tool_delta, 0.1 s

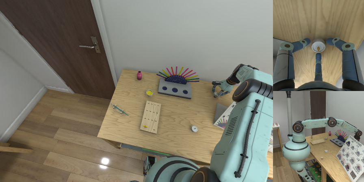R 641 732 452, 1 100 0, 65 0 76, 50, tips 0 -33 147, 28 16 147, -29 17 146. Base. Head 12 57. Camera 756, 0 84 54, 100 0 0

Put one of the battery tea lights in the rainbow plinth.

R500500501500500500501t500500500i500500500m500500500 B500500500 E499499
